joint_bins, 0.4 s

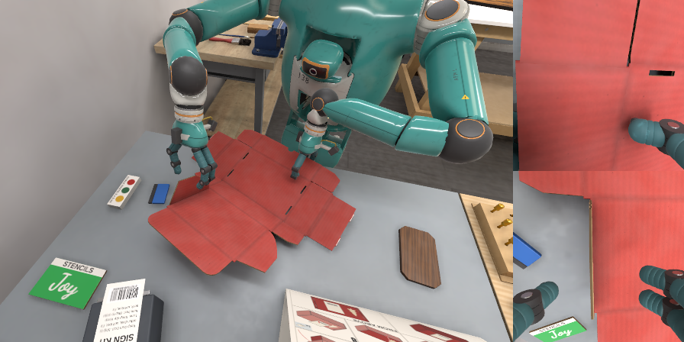R joints 81 41 -60 79 67 -78 -38, 617 -113 143, 34 10 -93, -3 99 10, 69, tips 0 -43 144, 12 42 144, -12 43 144. L joints 72 42 -82 126 -131 88 101, 354 80 23, 29 2 -96, 96 0 29, 45, tips 0 32 129, 12 -31 131, -12 -30 131. Torso joints 480. Base. Camera 830 215 607, -54 -34 -78, -56 83 2

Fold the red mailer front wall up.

125 132 129 140 127 126 135 138 128 128 128 128 128 128 128 128 128 128 128 128 128 128 128 128 91 128 128 128 128 128 128 128 128 128 128 128 128 128
